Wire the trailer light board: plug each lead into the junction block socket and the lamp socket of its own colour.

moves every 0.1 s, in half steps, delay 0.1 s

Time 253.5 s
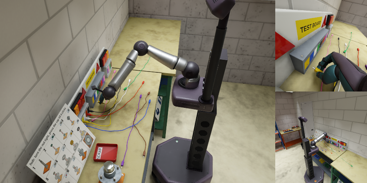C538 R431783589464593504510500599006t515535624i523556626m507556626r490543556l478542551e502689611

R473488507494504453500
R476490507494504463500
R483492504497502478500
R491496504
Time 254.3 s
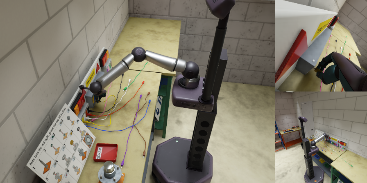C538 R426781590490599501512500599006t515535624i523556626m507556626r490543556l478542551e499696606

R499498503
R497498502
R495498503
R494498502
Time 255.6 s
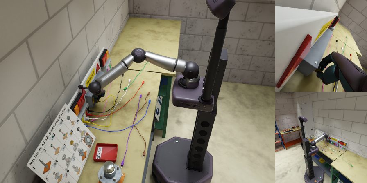C538 R424781590489599501512500599006t515535624i523556626m507556626r490543556l478542551e499697605

R481494504
R477494506
hold
hold
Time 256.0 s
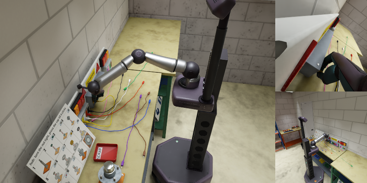C538 R422781591489599501513500599006t514535624i523556626m507556626r490543556l478542551e498699604

R488494504501500504500
hold
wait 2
R494496502
R498496501
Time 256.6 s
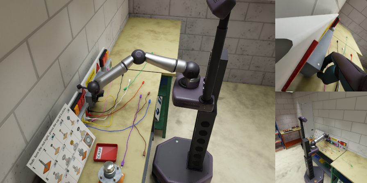C538 R422781591489599502513500599006t513535624i523556626m507556626r490543556l478542551e498699603

R503498501
R507498500t506536483i497481491m498481489
Rt501513496i499493498m499493497
R503498501t499499500i500501500m500501500
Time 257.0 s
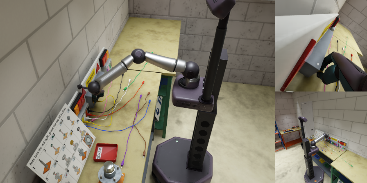C538 R422781591488599502513500599007t514534624i522556626m506556626r490543556l478542551e498698604

Rt499497500i500503500m500503500
Rt499496499i500505499m500505499
Rt500493499i500509499m500511499r500498503l501498502
R504496502t501496500i501507500m500508499r500497504l500499503
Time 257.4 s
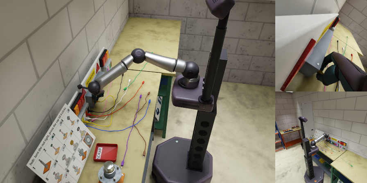C538 R422781590487599502513500599018t513529624i523562625m506562626r490542557l478541552e499698604

R512482504t501499501m500504500r500500505l500498506
R526468509500498500500i501500500m500499500r500499503
R555454530500486500500r500500502l500500503
R584454559500470500500t501501500r500500502l501500502
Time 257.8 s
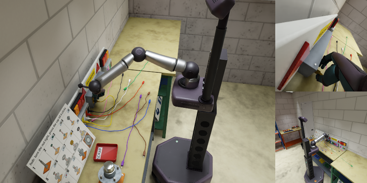C538 R424779591487599502512500599023t514527625i524566625m506566625r490541562l478539557e499696605

R604462591499450498500r500500502
R612476612499434498500r500500502
R611490622501424497500r500500502l500500501e621406640
R609498626501418497500r500500502
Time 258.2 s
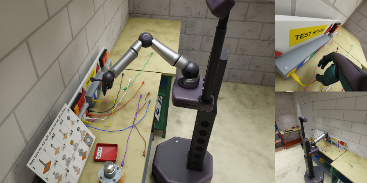C538 R442773608487599497479500598022t515528625i524565625m506565625r490541564l479539559e516675629

R607500628501416497500
R609502629501416497500r500499501
R606506626501416497500e660452591
R605516620502418499500e652470580
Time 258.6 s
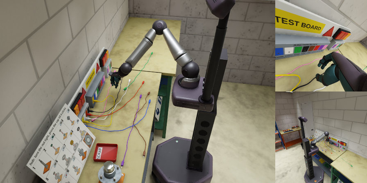C538 R459773628491599493436500577022t515528625i524565625m506565625r490540566l478539559e540664647

R592534602502432499500e622498571
R575548580500450500500e588520561
R552548551500470500500e553530549
R533538533500484500500e531528534
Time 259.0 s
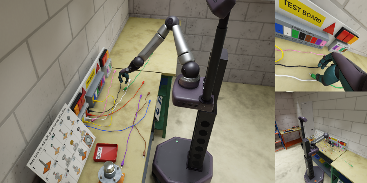C538 R471779642494599491416500554022t515528625i524565625m506565625r490540566l478539559e555663655

R519520516
hold
hold
R502500499
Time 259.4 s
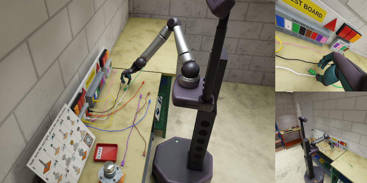C538 R474782645495599491413500550022t515528625i524565625m506565625r490540566l478539559e559667660

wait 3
R501506497500502500500
R498514494500504500500
R495530489500508500500
R493540486500510500500
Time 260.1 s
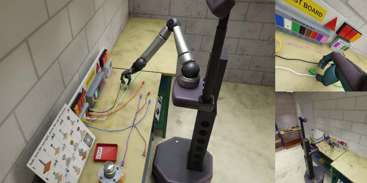C538 R474784645495599491414500551022t515528625i524565625m506565625r490540566l478539559e559668660

R493544486
R495540489
R498532494500502500500
R501522497e495530513
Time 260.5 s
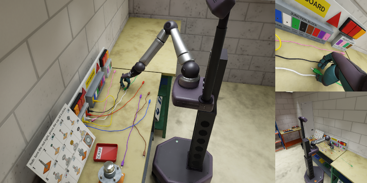C538 R472791643495599491416500554022t515528625i524565625m506565625r490540566l478539559e554677664

R501512497e500520510
R502506499t500506500i500495500m500495500e500514507
R502504499e501506504
Rt500506500i500495500m500495500e499506503
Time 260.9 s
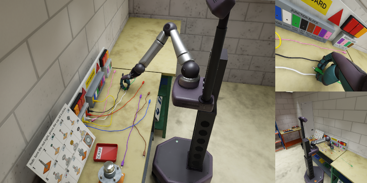C538 R472793643495599491416500555015t515532625i524562625m506561625r490540566l478539559e554679665

Rt500505500i500495500m500495500
Rt500506498i499498499m500497499
Rt501518494i498493498m499492497r500501498l501500498
Rt502527490i498488496m499488495r500500497
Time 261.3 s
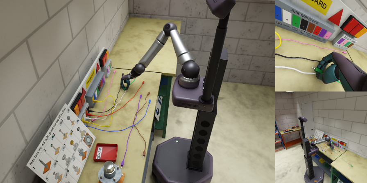C538 R472793643495599491416500555010t515534625i523559625m507559625r490540566l478539559e554679665

R503502501t503526490m499488495r500500497l501500497
R503502501r500500497
Rt502523491i498489496m499489495r500500497l500500498
Rt502520493i498491497m499491496r500500497l500500498
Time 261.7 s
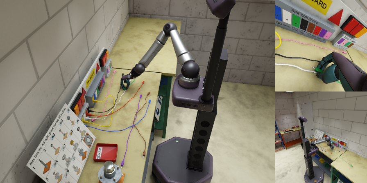C538 R472793643495599491416500554007t515536624i524558625m506558625r490540561l479539556e554680665

Rt501518494i498492497r500500497l500500498
Rt501516494i499493497m500492497r500500497l500501498
Rt501515495m500493497l500501498
Ri499493498r499501498l500501498
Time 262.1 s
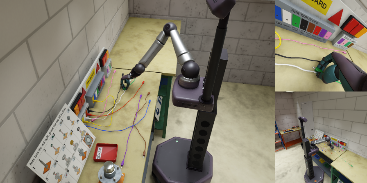C538 R472793643495599491416500554008t515535625i524558625m506558625r491540558l479540553e554680665

hold
Rr500501499l500501499
hold
Rr500502499l500501499
R503494498t501514496i499494498m500494498
R505478494
R517456476t501513496
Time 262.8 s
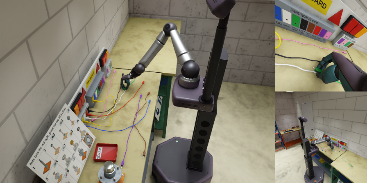C538 R472793643495599491416500555008t516535625i524558626m506558625r490542556l478542551e554679665

R534436447
R547434414t500511496i499495498
R549444384t500510497m499495498e494454467
R535462364500504500500e462480470
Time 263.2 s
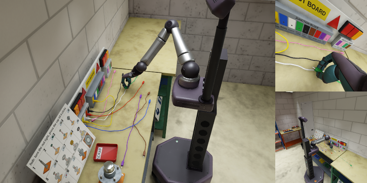C538 R477784634494599491416500555008t515535625i524558625m506558626r490543556l478542551e556669660

R513478353498508501500t501512497m500494498e426504466
R496488347495522503500t501513496i499494498m500494497e391526458
R487492344490538507500
R474490353488556511500t501512496i499495498
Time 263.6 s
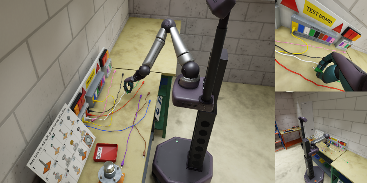C538 R479780610493599490420500560008t515535625i524558625m506558626r490543556l478542551e542671654

R455486368486570515500i499495499
R427478402486578519500e378550412
R398472444489580520500e404548425
R384474497490578521500e435544448
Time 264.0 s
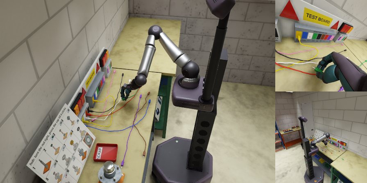C538 R472778591482598488444500583008t515535625i524559626m506558625r490543556l478542551e525677643

R386482550493578522500e458540471
R399498589496576522500t501511497m500494498e473540489
R413510613498572521500e481542501
R422524609500560517500t501510497m500495498e482544503
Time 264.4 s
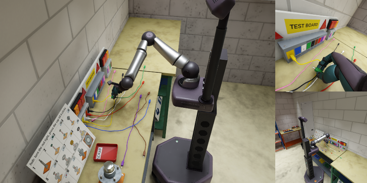C538 R453775595467594495485500599008t515535625i524558626m506558626r490543556l478542551e516684637

R429536590500544514500e479548498
R440540561501526509500t501509497i500496498r500500501l501500501e478546493
R456536538t500508498l501499501e481542494
R473524521m499496498r500500502l501499502e487528495
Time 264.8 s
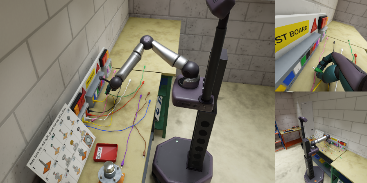C538 R439781612459591506515500599009t515535625i524558625m507558626r490543557l478542551e512693636

R487510509501502502500t501511497m499495498
R497504502t501512496i499496499r499500500l500501500
Rt501512496i499495499r500500498
Rm500494498l500500499
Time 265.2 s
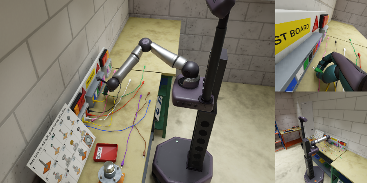C538 R436783614458591507516500599008t515535625i524559625m506558626r490542558l479542552e511695636

R503498501r500501499l500500499
hold
hold
R495494503498500487500t501509497i499495498m499495497
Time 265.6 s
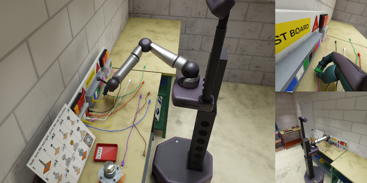C538 R436783614458591507516500599008t515535625i524558626m507559626r490543556l478542551e511695636

R488490504495500472500t501509498
R477486506492500457500i499496499m499495498r500499501l501499501
R475486505490500451500t501513497i499495499m500494498
R475488505492500457500t501513496i499495498r500500499l501500500
